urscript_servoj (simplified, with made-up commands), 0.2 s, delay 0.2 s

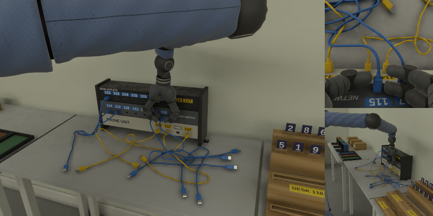R joints 93 51 -107 97 -67 1 50, 801 -344 116, 8 11 -99, 6 99 12, 20, tips 0 -22 159, 15 20 160, -15 20 159. Torso joints 720. Base. Camera -197 -680 624, 87 29 -39, 30 -95 -4
servoj([1.6272, 0.8845, -1.8737, 1.6915, -1.1735, 0.0197, 0.8643])
rq_move(222)
set_thumb([0.000, -0.022, 0.159])
set_index([0.015, 0.020, 0.160])
set_middle([-0.015, 0.020, 0.159])
set_torso([0.720])
set_base([0.000, 0.000, 0.0000])

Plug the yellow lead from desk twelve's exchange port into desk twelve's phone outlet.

servoj([1.6761, 0.9487, -1.8548, 1.8365, -1.2302, 0.0115, 0.9197])
rq_move(211)
set_thumb([0.000, -0.025, 0.159])
set_index([0.015, 0.023, 0.160])
set_middle([-0.015, 0.025, 0.160])
set_torso([0.719])
